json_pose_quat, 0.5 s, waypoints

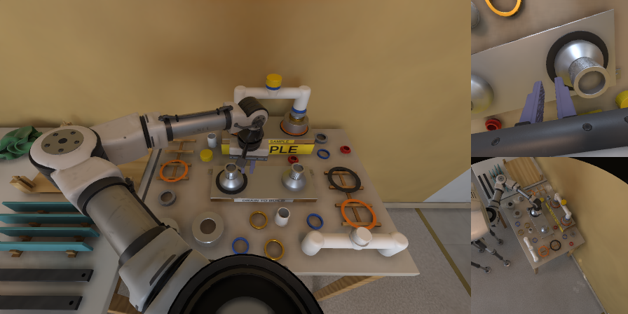R 657 17 896, 1 1 -100, -5 100 1, 17. Base. Camera 248 9 1420, 66 8 -75, 11 -99 0
{"arm": {"position": [0.657, 0.017, 0.896], "rotation": [0.003, -0.026, 1.000, 0.003], "gripper": 0.017}, "base": [0.000, 0.000, 0.000]}

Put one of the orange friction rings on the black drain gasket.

{"arm": {"position": [0.666, 0.091, 0.933], "rotation": [0.000, -0.026, 1.000, 0.003], "gripper": 0.085}}
